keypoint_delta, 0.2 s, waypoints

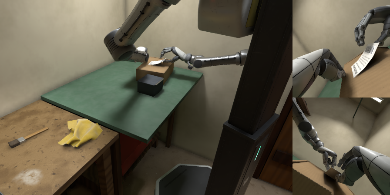R 124 418 1249, -81 50 31, -47 -87 18, 23, tips 15 30 134, 25 68 135, 7 68 135, -11 69 131. L 6 447 1290, 21 79 58, -27 62 -74, 0, tips 18 -47 134, 18 -56 136, 7 -49 70, -11 -46 62. Base. Camera 1350, 1 50 87, 100 -3 0

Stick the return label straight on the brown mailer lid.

R500500500498496501502504499t500500500i500500500r500500500 L503496500502500500502500500t503475489i505527487m500501501r500501501 B500500500
